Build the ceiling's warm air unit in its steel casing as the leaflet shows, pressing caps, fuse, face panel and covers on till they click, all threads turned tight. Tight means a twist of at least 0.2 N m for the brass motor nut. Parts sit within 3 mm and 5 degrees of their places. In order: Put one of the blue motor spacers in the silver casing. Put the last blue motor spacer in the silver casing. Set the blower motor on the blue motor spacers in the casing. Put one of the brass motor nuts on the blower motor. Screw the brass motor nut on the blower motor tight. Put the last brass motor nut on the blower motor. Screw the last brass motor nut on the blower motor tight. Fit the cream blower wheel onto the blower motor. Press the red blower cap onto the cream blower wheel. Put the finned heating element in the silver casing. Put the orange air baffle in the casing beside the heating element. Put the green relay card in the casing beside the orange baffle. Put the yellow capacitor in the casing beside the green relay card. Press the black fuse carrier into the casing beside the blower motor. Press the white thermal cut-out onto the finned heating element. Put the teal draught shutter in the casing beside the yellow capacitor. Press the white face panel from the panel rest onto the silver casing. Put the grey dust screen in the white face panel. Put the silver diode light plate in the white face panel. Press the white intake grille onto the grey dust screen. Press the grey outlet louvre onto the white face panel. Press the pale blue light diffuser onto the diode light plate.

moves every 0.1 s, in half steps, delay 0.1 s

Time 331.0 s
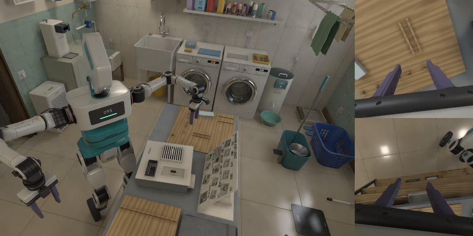C538 R378733374500600500549500587071e315672415 L549749564500600500457500410072e494693614

L556510592503470499500e493498505
L557510593503474499500e500498500
L558512591501476498500e507498495
L557512590501480498500e514502491
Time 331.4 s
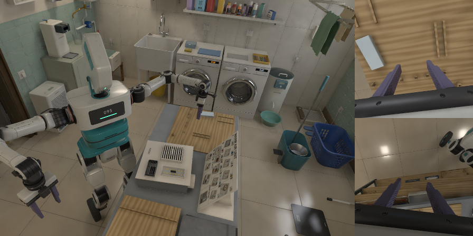C538 R378733374500600500549500587071e315672415 L560751582499600500475500403072e494693615

L556512592501484498500
L557516590501486498500
L555522585503490499500
L546528571504494497500
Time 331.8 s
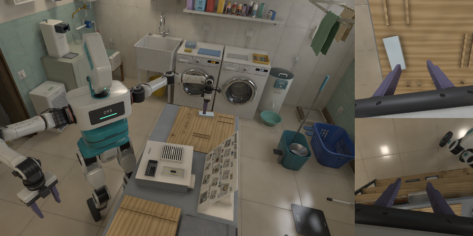C538 R378733374500600500549500587071e315672415 L574755605499600499490499401072e501692609

L537532555
L522534532
L511530510
L506516501
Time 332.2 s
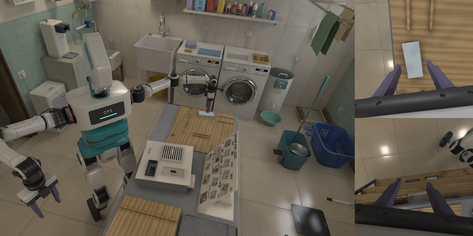C538 R378733374500600500549500587071e315672415 L579761615500600500492500400072e505693605

L503504499
hold
L500500500500500500500
hold
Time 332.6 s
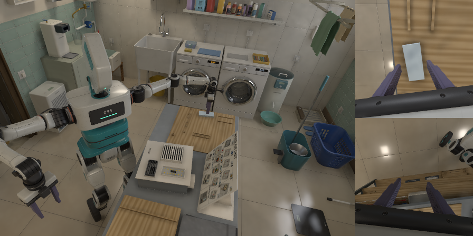C538 R378733374500600500549500587071e315672415 L580763615500600501492501400072e506693604

hold
L499512497
L496524498497500501500
L496534500
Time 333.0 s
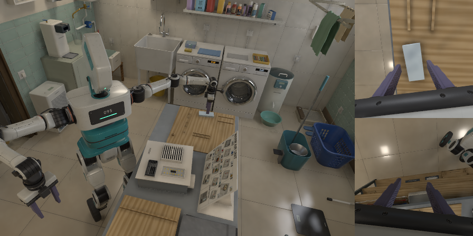C538 R378733374500600500549500587071e315672415 L580764615500600501492501400072e506693604

L498536499
L498532499
L498522499
L500512500
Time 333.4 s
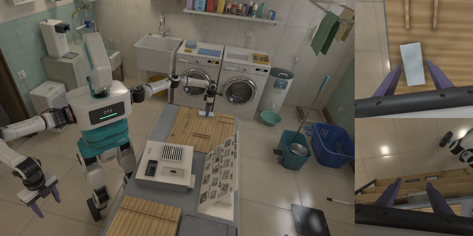C538 R378733374500600500549500587071e315672415 L579772615500600500492500400072e506693604

hold
hold
hold
L499498502501500498460
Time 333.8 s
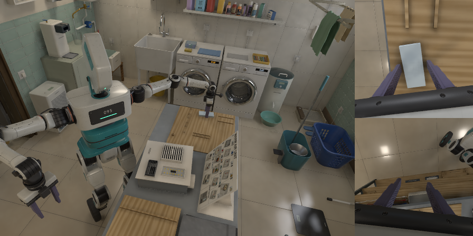C538 R378733374500600500549500587071e315672415 L579773615500600500492500400072e506693603

L499500502500500500460
L500500500500500500460
hold
L500500500500500500460
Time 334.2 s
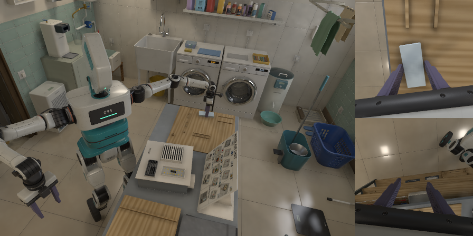C538 R378733374500600500549500587071e315672415 L579773615500600500492500400054e506693604

L500500500500500500490
L500500500500500500490
L500500500500500500490
L500490500
L500472500
L497452492
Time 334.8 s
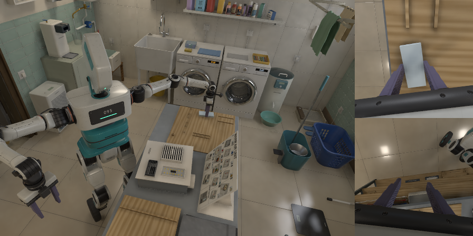C538 R378733374500600500549500587071e315672415 L579772615500600500492500400053e506693604

L492432480e484496518
L483428459502502501500e476500524
L473438434502508501500
L467452417500516500500
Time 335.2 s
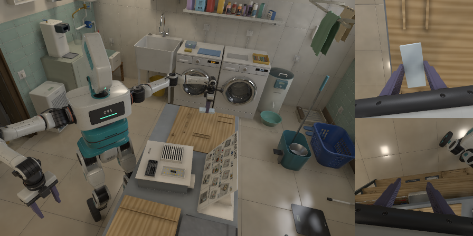C538 R378733374500600500549500587071e315672415 L578759610501600500491500400053e502693608

L462466408499522502500
L459478402498530504500
L458486399498540504500
L460490400499548502500e505506498
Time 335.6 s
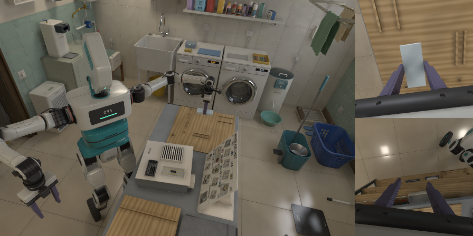C538 R378733374500600500549500587071e315672415 L570751591501600501475501403053e498692612

L459492397499554502500
L459490397498558504500
L458490399498562504500
L460490400499568502500
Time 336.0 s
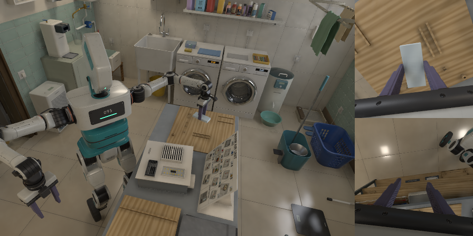C538 R378733374500600500549500587071e315672415 L561748569501600501439502421053e499692610

L460490400499572502500
L460490400499574502500
L462490401499574502500
L462488401499576502500
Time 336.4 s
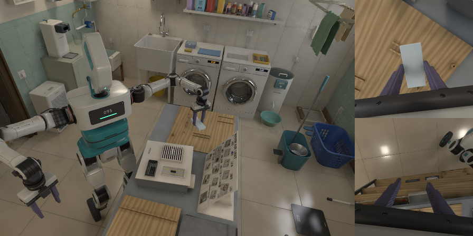C538 R378733374500600500549500587071e315672415 L551746544501600501405501470053e508692602

L462488401499578502500
L462490401499578502500
L459490402499578502500
L461488403499578502500
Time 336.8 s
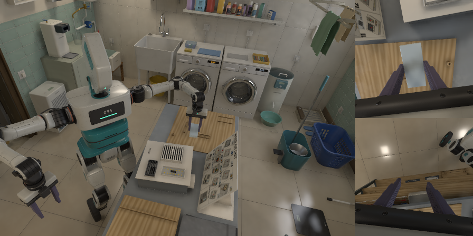C538 R378733374500600500549500587071e315672415 L543743522500600501404500529053e517692588

Re500500500 L462488401499576502500e535492421
L462490401500572500500
L462488401498570499500
L461490403499568502500
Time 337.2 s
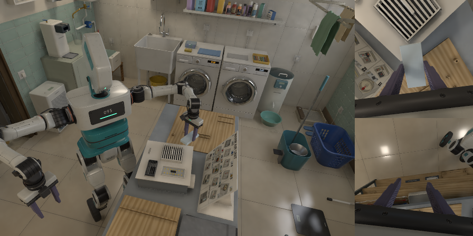C538 R378733374500600500549500587071e315672415 L535741503500600501431499572053e523691575

L462490401499564502500
L462490401500558500500
L462488401498552499500
L460488400498546499500
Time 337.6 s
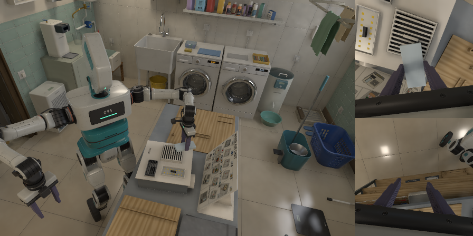C538 R378733374500600500549500587071e315672415 L525738479500600502478498598053e526690548

L462490401498540499500e487484408
L461496403498532499500
L461502403497524501500
L466516414498516499500
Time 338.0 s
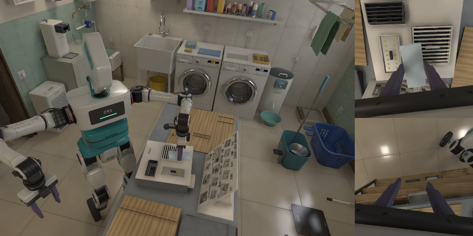C538 R378733374500600500549500587071e315672415 L518737460500600501504499600053e523687532

L474530432498508499500
L485538456
L494538481
L497526496
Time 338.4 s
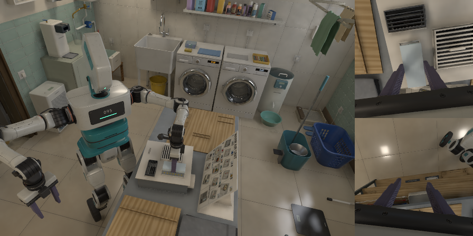C538 R378733374500600500549500587071e315672415 L511743444500600501512499599053e518690517

L499512502
hold
hold
hold
L502502501500502500500
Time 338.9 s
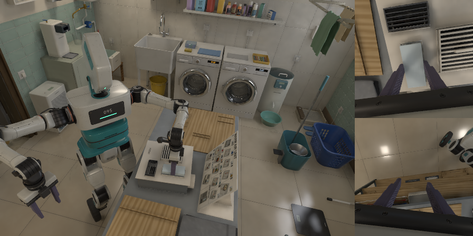C538 R378733374500600500549500587071e315672415 L511746444500600500512500599053e518691518

L502506501
L499510502
L499510502
L500510500
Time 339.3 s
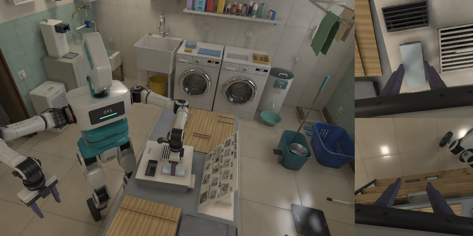C538 R378733374500600500549500587071e315672415 L511747444500600500513500599053e518691518

L500512500
L502512501
L502514501500500500500
L502520501
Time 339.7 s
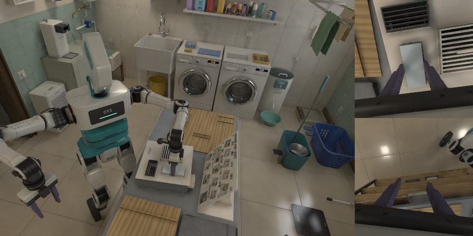C538 R378733374500600500549500587071e315672415 L511749444500600500513500599053e518692518

L502524501
L502528501
L502534501
L503502499
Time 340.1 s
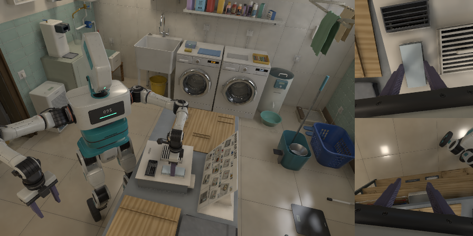C538 R377733374501600500549500587071e315672415 L511749444500600500513500599053e518692518

hold
hold
hold
hold
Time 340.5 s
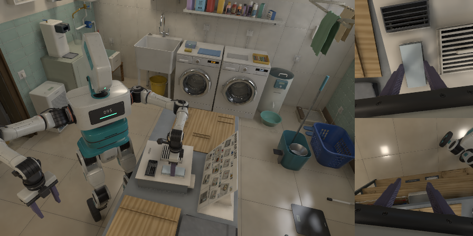C538 R378733374500600500549500587071e315672415 L511749444500600500513500599053e518692518

hold
L500500500
hold
hold
hold
L501500498500500500519
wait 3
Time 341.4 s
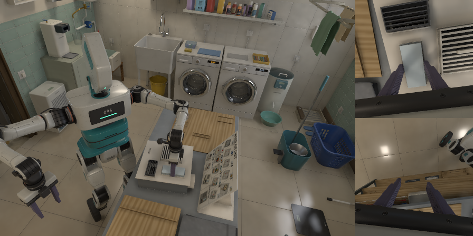C538 R378733374500600500549500587071e315672415 L511749444500600500512500599068e518692518

hold
L499500502
L499494502
L502478501
L501462503
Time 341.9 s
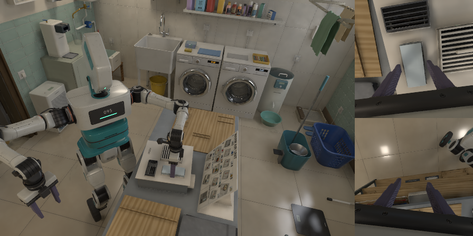C538 R378733374500600500549500587071e315672415 L511748444500600500513500599072e518692518

L494452511
L489448521
L481446533e508468527
L474448545e510460532
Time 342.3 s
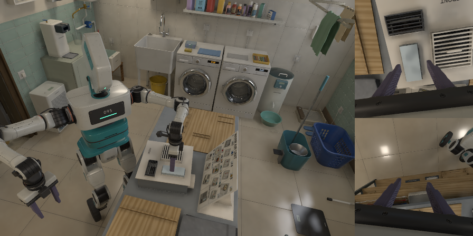C538 R378733374500600500549500587071e315672415 L509737448500600500513500599072e519688520

L468450558e511454544
L461454566e511456553
L457456574e508456558
L456458576e505462555
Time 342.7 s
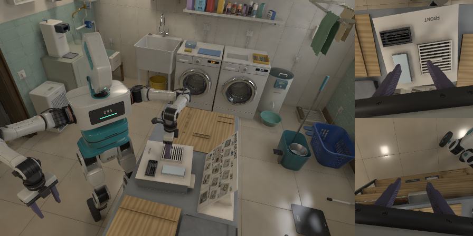C538 R378733374500600500549500587071e315672415 L502726461501600499513501599072e521678530

L459464569e504476545
L467472555
L478480538
L487486525
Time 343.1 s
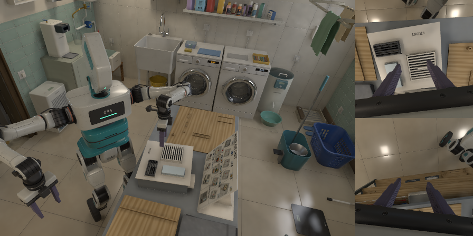C538 R378733374500600500549500587071e315672415 L494719474501600499513501599072e522673540

L494494512
hold
hold
hold
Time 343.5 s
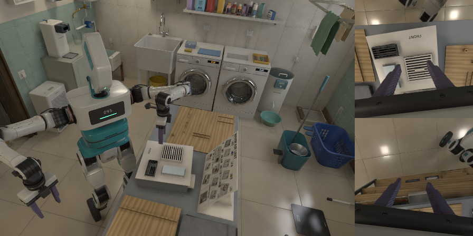C538 R378733374500600500549500587071e315672415 L493718477500600500513500599072e523672542

hold
hold
hold
hold
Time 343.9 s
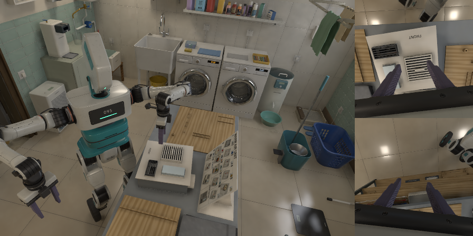C538 R378733374500600500549500587071e315672415 L493718477500600500513500599072e523672542

hold
hold
hold
hold
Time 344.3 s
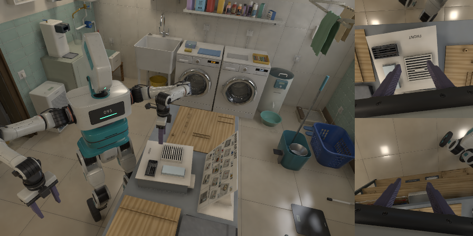C538 R378733374500600500549500587071e315672415 L493718477500600500513500599072e523672542

done
